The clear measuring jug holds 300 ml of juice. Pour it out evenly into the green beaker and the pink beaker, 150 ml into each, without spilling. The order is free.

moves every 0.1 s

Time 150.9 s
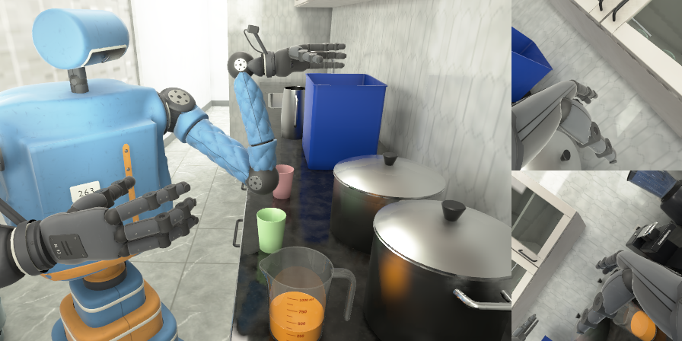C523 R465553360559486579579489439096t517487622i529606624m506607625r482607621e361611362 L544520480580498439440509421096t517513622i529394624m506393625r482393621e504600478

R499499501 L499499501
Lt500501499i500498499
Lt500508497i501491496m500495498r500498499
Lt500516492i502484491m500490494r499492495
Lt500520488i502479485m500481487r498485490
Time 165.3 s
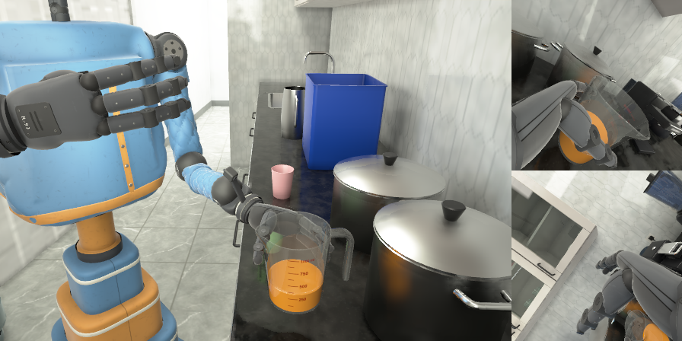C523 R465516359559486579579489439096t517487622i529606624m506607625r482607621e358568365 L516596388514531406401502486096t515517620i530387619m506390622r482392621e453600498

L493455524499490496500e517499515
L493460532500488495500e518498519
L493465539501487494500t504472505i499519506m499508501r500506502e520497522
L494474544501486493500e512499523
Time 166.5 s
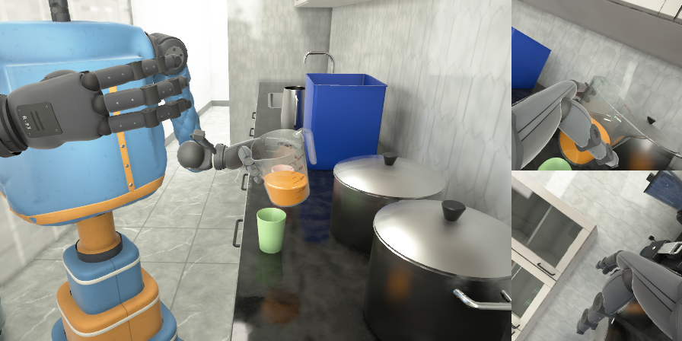C523 R465516359559486579579489439096t517487622i529606624m506607625r482607621e359568365 L513579448574525438433534434096t517517620i530387619m506391622r482393621e450602532

L503512545507486490500t502473504i499519505m499508501r499505501
L505515541509487490500i499518505m499508501r499502501
L506517536510487491500i500518505m499508501r499502501
L507519530510489491500t501474504i500517505m499509501r499506502
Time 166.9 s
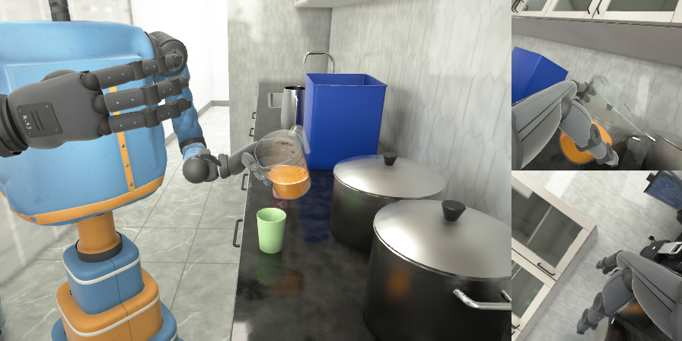C523 R465516360559486579579489439096t517487622i529606624m506607625r482607621e359568365 L516586465588521457453551428096t517516620i530387619m506390622r482392621e447599543

L508520524510490492500i500518506m499510502r499507502
L508519518509492493500i500519506m499510502r499506502
L507517514509494493500t501475504i500519506m499510502r499505501
L507516510508495494500i500519506m499510502r499505501
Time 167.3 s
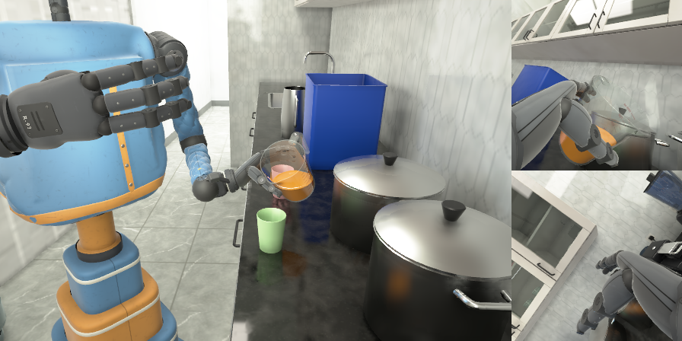C523 R465516359559486579579489439096t517487622i529606624m506607625r482607621e359568365 L520595473594516469467565432096t517516620i530387619m506390622r482392621e447598545

L507515507507495495500t500476504i500519506m499510502r499505501
L506512505506496496500i500519506m499510502r499507502
L504510504505498497500i500519506m499510502r499507502
L503507502504499498500i500518506m499510502r499507502
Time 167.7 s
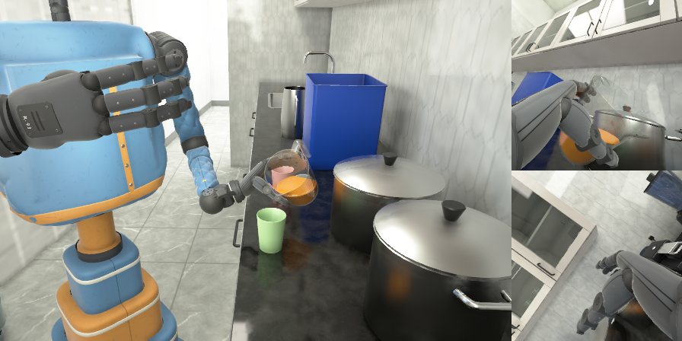C523 R465516359559486579579489439096t517487622i529606624m506607625r482607621e359568365 L523601475596513475474572436096t517517620i530388619m506391622r482393621e448599543

L502505501503499499500i500518505m499509501r499504501
Li500518505m499509501r499504501
L499499501t500476504i500518505m499509501r499504501
Li500517506m499509502r499506502
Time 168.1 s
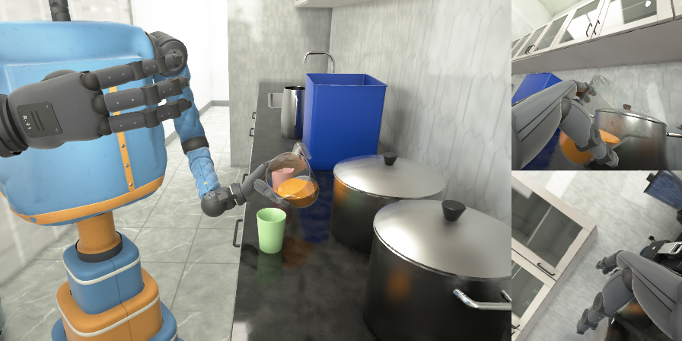C523 R465516360559486579579489439096t517487622i529606624m506607625r482607621e359568365 L524603475596513476475574437096t517517620i530388619m506391622r482393621e449599543

Li500517506m499509502r499506502
Li500518506m499509502r499506502
L499498501501500499500i500519506m499509502r499505501
Li500519506m499509502r499505501
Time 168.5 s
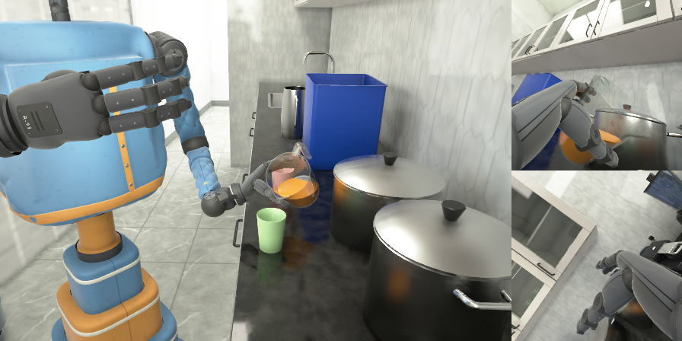C523 R465516359559486579579489439096t517487622i529606624m506607625r482607621e359568365 L524603476596512476475574438096t517517620i530387619m506391623r482393621e449599543

Lt500477504i500519506m499509502r499505501
Li500519505m499509501r499506502
Li500519505m499509501r499506502
Li500518505m499509501r499506502
